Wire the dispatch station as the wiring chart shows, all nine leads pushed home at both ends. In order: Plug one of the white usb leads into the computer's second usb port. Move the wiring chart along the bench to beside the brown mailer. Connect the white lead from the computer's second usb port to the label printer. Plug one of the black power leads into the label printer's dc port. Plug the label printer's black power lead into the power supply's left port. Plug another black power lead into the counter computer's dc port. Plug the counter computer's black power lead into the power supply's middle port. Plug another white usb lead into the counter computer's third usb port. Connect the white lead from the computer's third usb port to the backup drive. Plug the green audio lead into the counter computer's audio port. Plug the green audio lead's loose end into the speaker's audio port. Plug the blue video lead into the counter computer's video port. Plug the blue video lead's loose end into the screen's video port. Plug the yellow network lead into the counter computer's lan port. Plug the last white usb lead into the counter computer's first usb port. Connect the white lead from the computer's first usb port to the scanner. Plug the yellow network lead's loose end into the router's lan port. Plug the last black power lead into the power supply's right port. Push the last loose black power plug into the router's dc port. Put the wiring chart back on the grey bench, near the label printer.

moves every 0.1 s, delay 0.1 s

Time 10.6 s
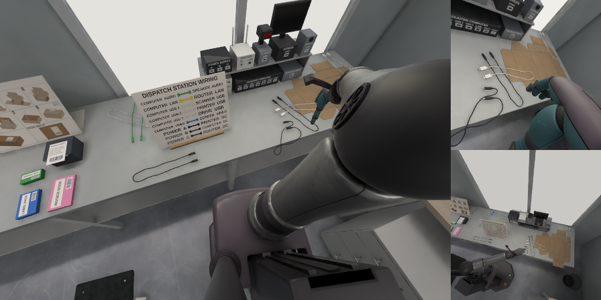C561 R584617359500600500542500591096t515488623i521606624m504605625r487606622l472604602e532525267 E494561

Ri495500500m501446477r501452490l503467506
Ri495500500m502447460r502438461l507440489
Rm502469455r502456449l507443460
Rm501490471r501482461l502470455
Rr501498481l501495469
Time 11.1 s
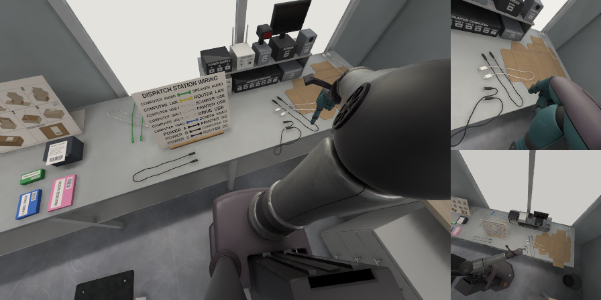C561 R584617359500600500542500591072t515488623i515605624m506544577r489540574l478538572e532525267 E494561

Rl501501489
Rr500500495l501500496
Rr500500498
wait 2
R500501502t500501501i500498501
R500507514502503503500t500512502i500483502
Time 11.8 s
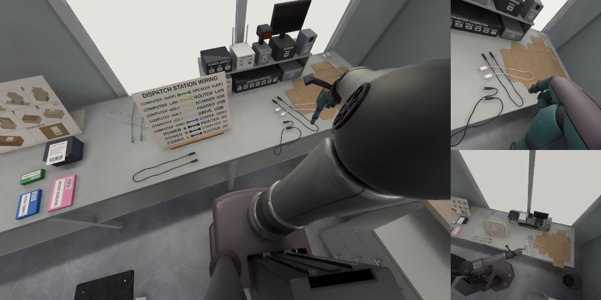C561 R584617360500600500542500591071t515488623i515604624m506544575r490540567l479539560e533525268 E494561

R501514529504507507500t500512501
R501523548506512511500t500513501i500487500
R501529561508516514500t500508500i500491499
R500534570510518515500i500489500
R500536574511519515500t500503498i500488500
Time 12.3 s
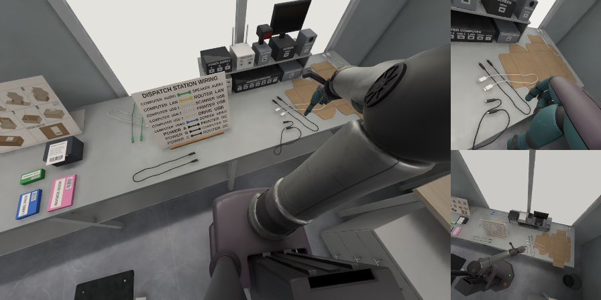C561 R583627379485598510557501582043t515504625i515580625m506544575r490540567l479539560e547527280 E494561

R499537575513519515500t500509499i500488500
R499538575514519515500t500511500i500488500
R499538574515519514500t500512500i500495500
R499538574515519513500t500511500i500495500
R498537574516519512500t500510500
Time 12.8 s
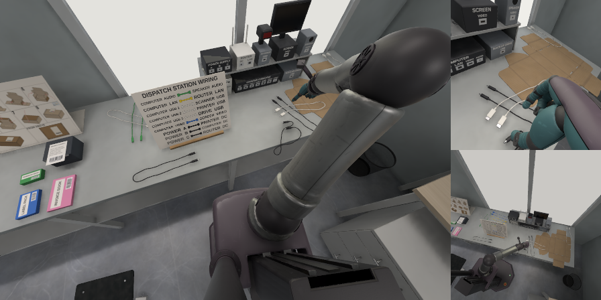C561 R582640406472592529574501568024t515518624i515569626m506544575r490540567l479539560e555538305 E494561

R498537574516520511500t500499500
R498536573517520510500t501510498i502486497m500500498r500500498l500501498
R498535570516519509500t500504500i500499500m501500500r500500499l500500499
R498530560515516507500
R498524548512513505500t499502500i499502500m500500501l500500501
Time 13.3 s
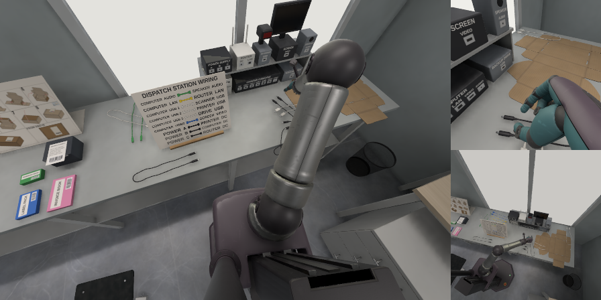C561 R582654436470578555588501547013t515526624i516565625m507544574r490540566l479539559e550555330 E494561

R499515531509509503500t499501500i499503500
hold
hold
hold
hold
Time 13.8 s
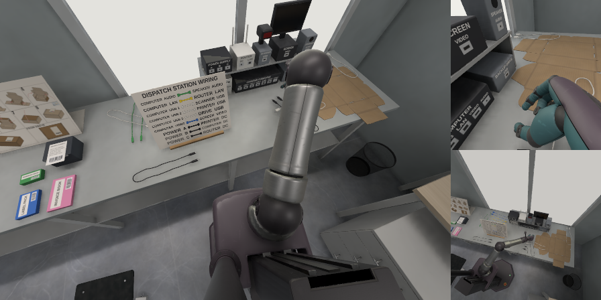C561 R581657442472574561591500541013t515527624i515566625m506544574r490540566l478539560e545562337 E494561

hold
R500499499
hold
R500498498
hold
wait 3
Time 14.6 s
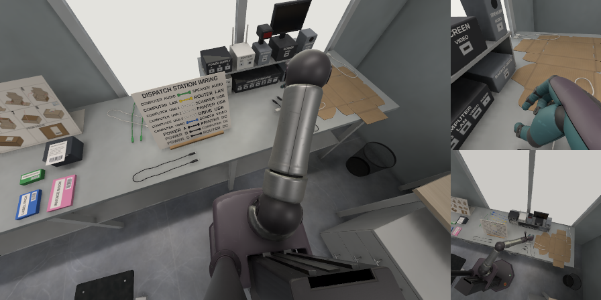C561 R581657442473574561591500541013t515527624i515566625m506544574r490540566l478539560e545562336 E494561

B501499500
B503495500
B507489500
B512482500
B516476500
B520470500
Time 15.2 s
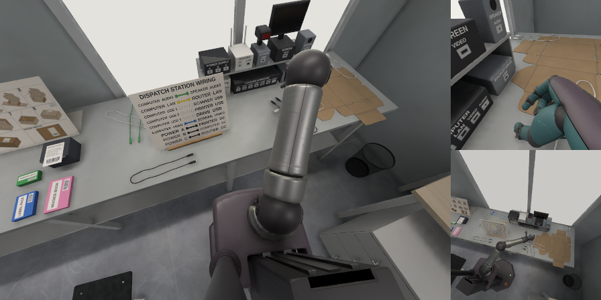C561 R582656443473574561591500541013t515527624i515566625m506544574r490540566l478539560e547562338 E494561

B523464500
B526459500
B529455500
B532451500
B535447500
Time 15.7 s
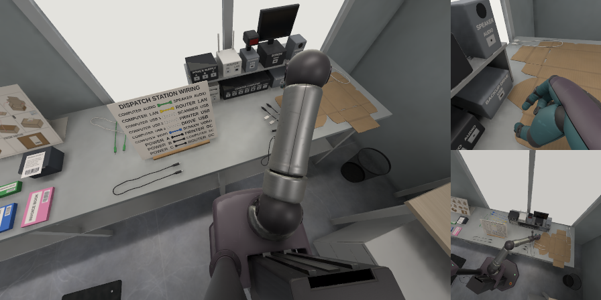C561 R582657442473574561591500541013t515527624i515566625m506544574r490540566l478539560e545562337 E494561

B537444500
B539441500
B540438501
B541437501
B541436500
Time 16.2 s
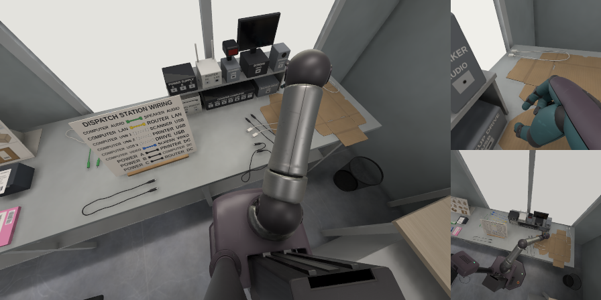C561 R581657442473574561591500541013t515527624i515566625m506544574r490540566l478539560e548562339 E494561

B542436500
B542436500
B541437500
B540438500
B539440500
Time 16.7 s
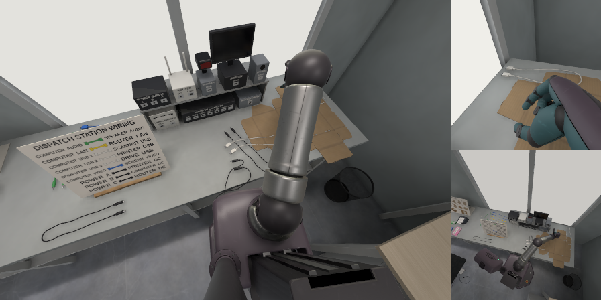C561 R581657442473574561591500541013t515527624i515566625m506544574r490540566l478539560e548562339 E494561

B537443500
B535447500
B533450500
B530454500
B526459500
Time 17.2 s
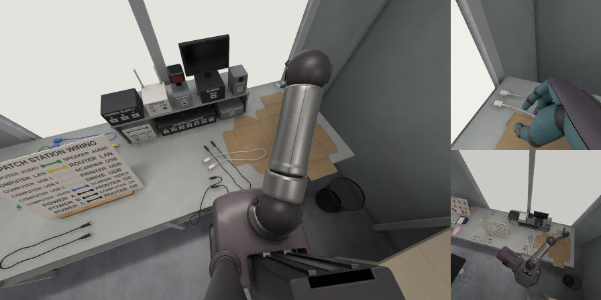C561 R581657442473574561591500541013t515527624i515566625m506544574r490540566l478539560e547562338 E494561

B523465500
B520470500
B516475500
B512481500
B508488500
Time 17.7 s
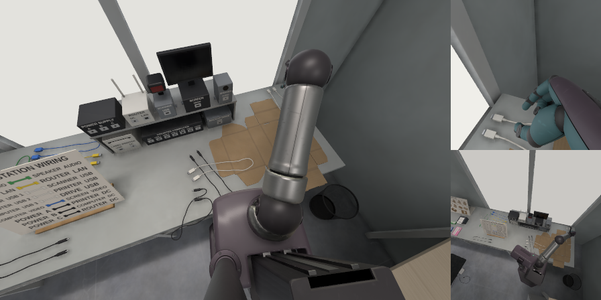C561 R581657442473574561591500541013t515527624i515566625m506544574r490540566l478539560e546562336 E494561

B504494500
hold
hold
hold
hold
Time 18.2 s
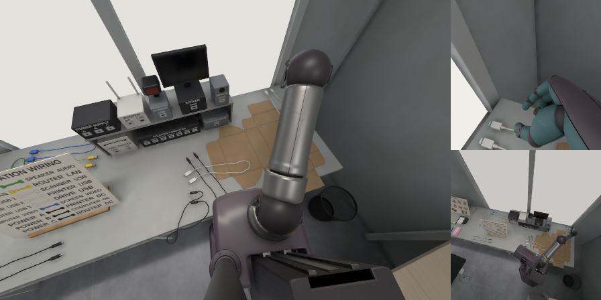C561 R581657442473574561591500541013t515527624i515566625m506544574r490540566l478539560e545562336 E494561

R498504506
R495510514
R491517525
R488522533
R487529533
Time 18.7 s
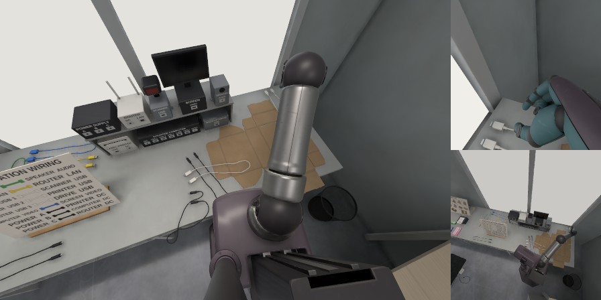C561 R580660447472574561591500541013t515527624i515566625m506544574r490540566l478539560e542568341 E494561

R490535527
R494537514
R499534502500501500500
R501524496
hold
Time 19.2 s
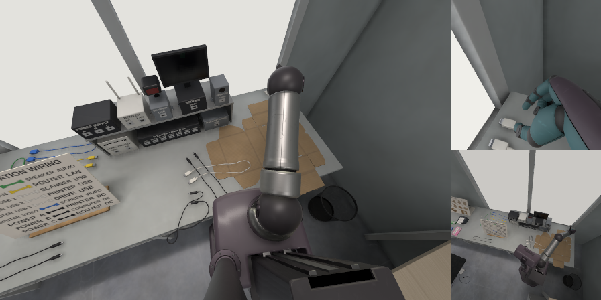C561 R577673454473574561591500541013t515527624i515566625m506544574r490540566l478539560e539580347 E494561

hold
hold
R500500499
hold
R499500501
R495504510501499500500
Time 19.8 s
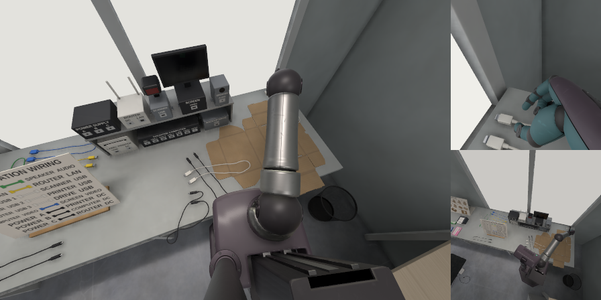C561 R577675454473575561591500540013t515527624i515566625m506544574r490540566l478539560e539581348 E494561

R491509520501498500500
R490515523
R491518521500498500500
R493514513
R496508507
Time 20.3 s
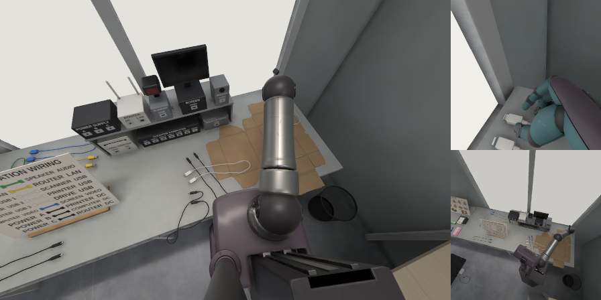C561 R575680461472574561591500542013t515527624i515566625m506544574r490540566l478539560e537591351 E494561

hold
hold
hold
hold
R500500499
R500501498
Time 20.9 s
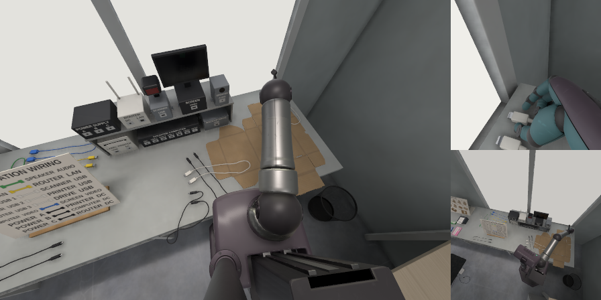C561 R574681462471574561590500543013t515527624i515566625m506544574r490540566l478539560e537592351 E494561

R501502498
R501503498
R501504499
R500504499
R500504499
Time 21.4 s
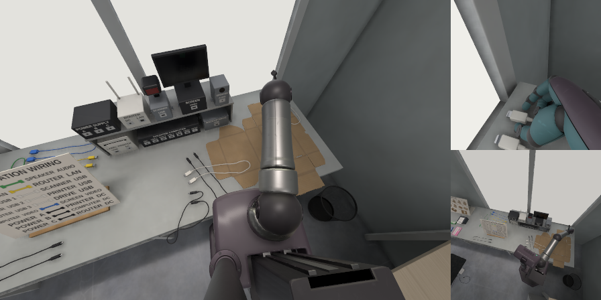C561 R574683462471574561590500543013t515527624i515566625m506544574r490540566l478539560e537593351 E494561

R500504499
R500504499
R500505499
R500499499
hold
hold
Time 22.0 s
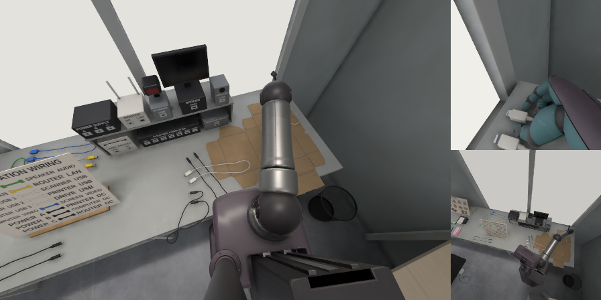C561 R574683462471574561590500543013t516527624i515566625m506544574r490540566l478539560e537594352 E494561

hold
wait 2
Rt499504500i500496500
hold
Rt499504500i500496500
R500499499t499504500i500496500
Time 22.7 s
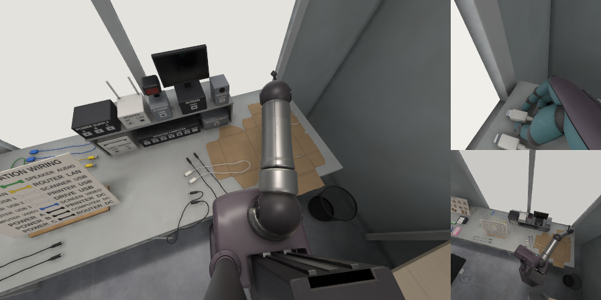C561 R574683462471574561590500543008t515530624i515563625m506544574r490540566l478539560e537594352 E494561

Rt500504500i501496500
Rt500504500i501495500
Rt500503499i500497499
Rt500508497i501492497m500500497r500501498l501500498
Rt501512496i502488496r500500497
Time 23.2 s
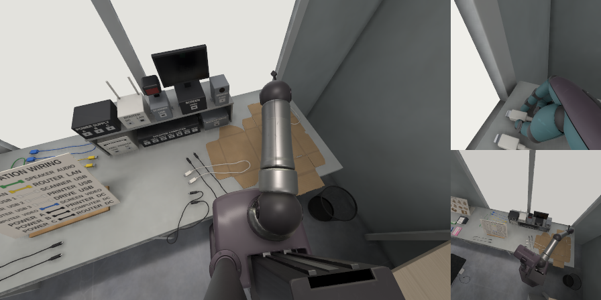C561 R574683462471574561590500543005t515532624i516560625m506544574r490540565l479539559e537594352 E494561

Rt500507498i501494498m500500497l501500497
Rt500505499i500495499m500500497r500500497
Rm500500497r500500497l500500498
Rm500500497r500500497l500500498
Ri501495498m500500497r500501497l500500498
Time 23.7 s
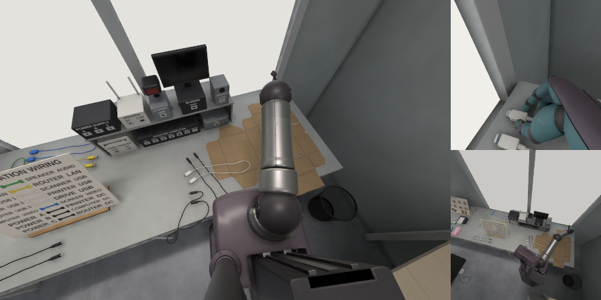C561 R574683462471574561590500543005t515532624i515560626m506544569r490540561l479539556e537594352 E494561

hold
Rm500500497l500501498
hold
R500490499501500500500t501509497i501491497r500501499
R500474499502500501500t501511497i501490497m500501498r500501498l500501499
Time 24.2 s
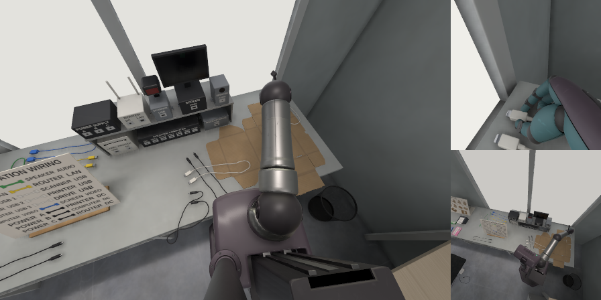C561 R574683462471574561590500543005t515532624i516560625m506544565r490541558l478540553e537594351 E494561

R500453499504500501500l500501499
R501434498505500502500i502489497r499501498l500501499
R500422498506501503500m500500499l500501499
R500416498508501504500
R499414498509501505500
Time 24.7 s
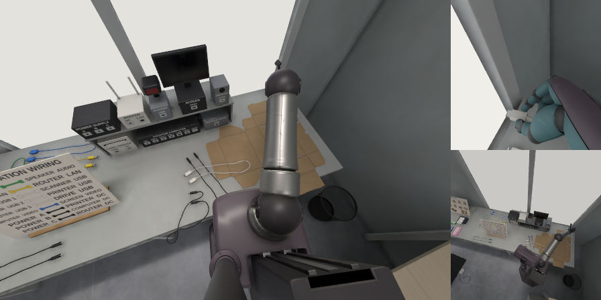C561 R574657462470568566591500542005t515533624i516560625m507545563r490542556l478542551e539577346 E494561

R498414497511501505500
R497413497513501506500
R495414497516501507500
R495414497518501508500
R495415497519502508500
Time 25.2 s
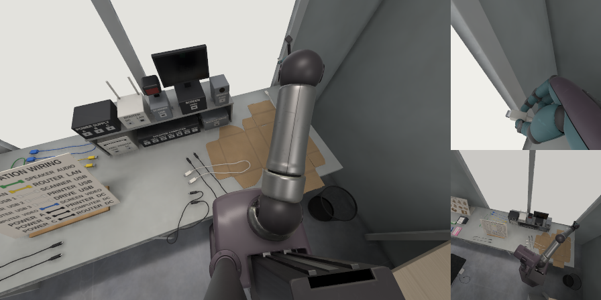C561 R573627462466554577592500540005t515533624i516560625m507545563r490542556l478542551e543559335 E494561

R495414497520502508500
R494415497521502509500
R493415497521502509500
R494416497521502509500
R493415497521502509500
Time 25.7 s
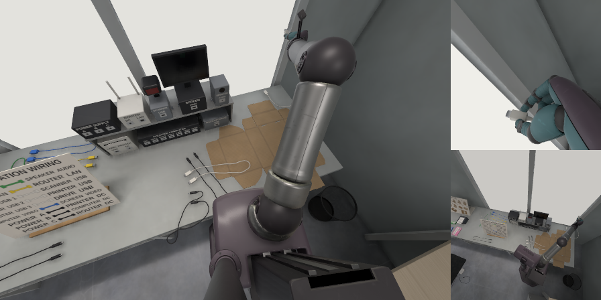C561 R570591462464525590593500537005t515533624i516560625m507545563r490542556l478542551e547549325 E494561

R493415497522501508500
R493415497522502508500e499488486
R493415498522502508500e496491490
R493415498521502508500e492493493
R493415498521502508500e492495496
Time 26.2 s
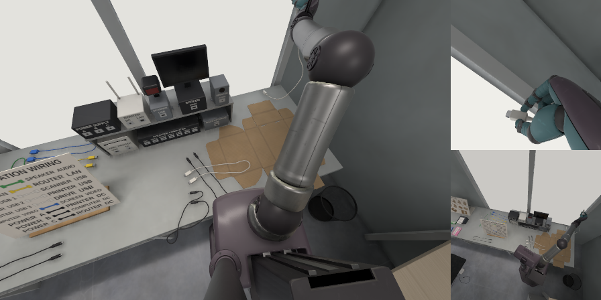C561 R568558462465495594594500535005t515533624i516560625m507545563r490542556l478542551e547544319 E494561

R493415498520502507500e491496498
R494415498518501506500e489498501
R493419491514499505500t502511497r500501500e491494494
R489425478509495503500
R486440461505490502500
